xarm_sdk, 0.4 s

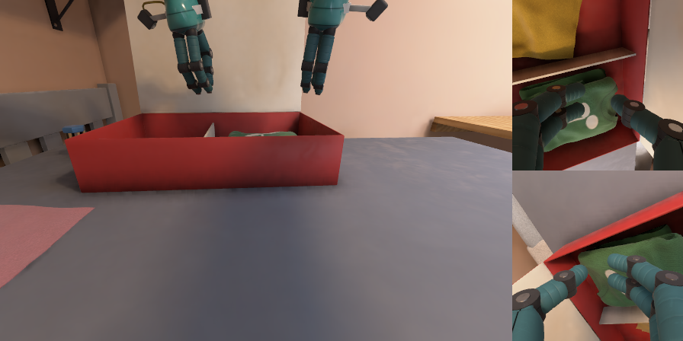R 660 -35 960, 31 6 -95, -93 22 -29, 20, tips 0 -19 145, 12 18 146, -12 18 146. L 657 180 960, 29 -11 -95, 96 1 29, 26, tips 0 22 146, 12 -21 147, -12 -21 147. Base. Head 8 22. Camera 190 13 964, 92 13 -37, 14 -99 0
right.set_servo_cartesian([659.9, -34.7, 960.1, -162.8, 7.0, -101.4])
right.set_gripper_position(134)
right.move_thumb(0.0, -19.0, 145.4)
right.move_index(11.5, 18.1, 146.3)
right.move_middle(-11.5, 17.9, 146.3)
left.set_servo_cartesian([656.6, 180.5, 960.3, 163.1, 6.5, 88.7])
left.set_gripper_position(177)
left.move_thumb(0.0, 22.4, 145.7)
left.move_index(11.5, -20.7, 146.7)
left.move_middle(-11.5, -21.0, 146.5)
base.move(0.0, 0.0, 0.0)
head.move(7.9, 22.0)

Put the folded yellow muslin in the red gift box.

right.set_servo_cartesian([659.8, -34.4, 960.1, -162.8, 7.0, -101.4])
right.set_gripper_position(136)
right.move_thumb(0.0, -19.2, 145.1)
right.move_index(11.5, 18.1, 146.0)
right.move_middle(-11.5, 18.0, 146.2)
left.set_servo_cartesian([650.7, 217.7, 951.7, 167.5, 4.8, 88.0])
left.set_gripper_position(200)
left.move_thumb(0.0, 24.2, 145.7)
left.move_index(11.5, -22.7, 146.7)
left.move_middle(-11.5, -23.0, 146.5)
